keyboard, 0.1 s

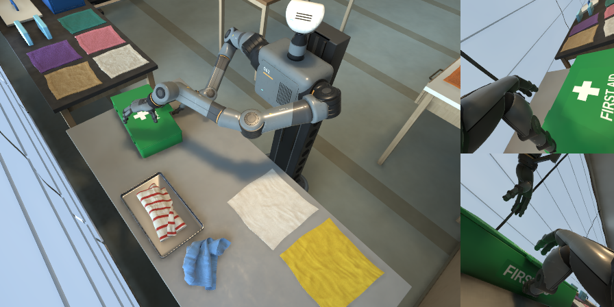R -283 1032 1062, -78 59 -22, -56 -81 -16, 70, tips 16 3 124, 27 90 125, 6 90 125, -16 90 121. L -361 922 884, -17 98 1, 98 17 -4, 96, tips 17 13 122, 29 -106 123, 6 -107 125, -18 -107 121. Base. Camera 1106, 2 80 60, 100 -3 0

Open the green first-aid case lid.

R> s3 q1 L> d1 s3 B 0 0 -0.5
